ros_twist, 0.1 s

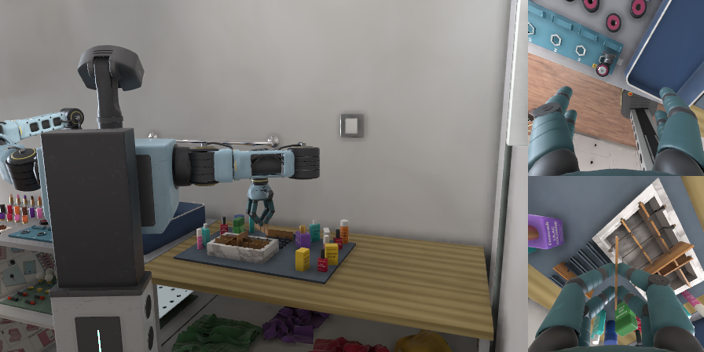R 411 -376 110, 1 0 -100, -44 90 -1, 0, tips 19 -6 131, 19 7 131, -19 7 131, -19 -7 130. L 508 285 254, 0 0 -100, 0 -100 0, 112, tips 19 66 131, 19 -66 131, -19 -66 131, -19 66 131. Base. Camera -1180 -402 599, 98 1 -20, 0 -100 -2

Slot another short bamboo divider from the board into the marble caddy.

right_twist: {linear: {x: -0.107, y: 0.101, z: 0.040}, angular: {x: -0.02, y: 0.07, z: -1.80}}
right_gripper: {position: 0.000}
right_thumb: {thumb_x: 0.000, thumb_y: 0.000, thumb_z: 0.000}
right_index: {index_x: 0.000, index_y: 0.000, index_z: 0.000}
right_middle: {middle_x: 0.000, middle_y: 0.000, middle_z: 0.000}
right_ring: {ring_x: 0.000, ring_y: 0.000, ring_z: 0.000}
left_twist: {linear: {x: 0.000, y: 0.000, z: 0.000}, angular: {x: 0.00, y: 0.00, z: 0.00}}
left_gripper: {position: 0.112}
left_thumb: {thumb_x: 0.000, thumb_y: 0.000, thumb_z: 0.000}
left_index: {index_x: 0.000, index_y: 0.000, index_z: 0.000}
left_middle: {middle_x: 0.000, middle_y: 0.000, middle_z: 0.000}
left_ring: {ring_x: 0.000, ring_y: 0.000, ring_z: 0.000}
cmd_vel: {linear: {x: 0.000, y: 0.000}, angular: {z: 0.00}}
